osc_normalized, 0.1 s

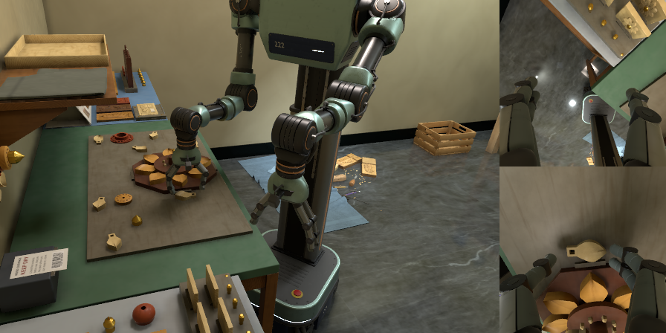R 459 -201 52, 0 -1 -100, 72 -69 0, 79, tips 0 -49 145, 12 48 147, -12 48 147. L 656 238 191, 0 0 -100, 0 -100 0, 126, tips 0 75 145, 12 -74 147, -12 -74 147. Base. Camera 1312 516 720, -77 -44 -47, -52 85 5

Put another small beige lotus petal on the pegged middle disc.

[0.006, -0.008, -0.018, 0.004, -0.005, -0.007, -0.26, 0.000, 0.000, 0.000, 0.000, 0.000, 0.000, 0.000, 0.000, 0.000, 0.000, 0.000, 0.000, 0.000, 0.000, 0.000, -1.00, 0.000, 0.000, 0.000, 0.000, 0.000, 0.000, 0.000, 0.000, 0.000, 0.000, 0.000, 0.000]
